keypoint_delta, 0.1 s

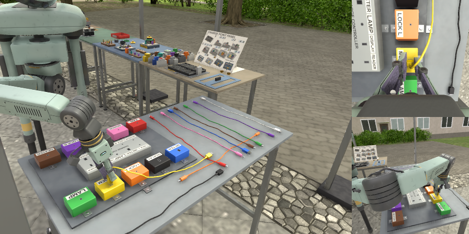R -190 543 640, 21 96 18, 67 -1 -74, 17. Base. Camera 628, 2 46 89, 100 -3 0

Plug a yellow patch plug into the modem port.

R500515499506499496494499508 B500500500
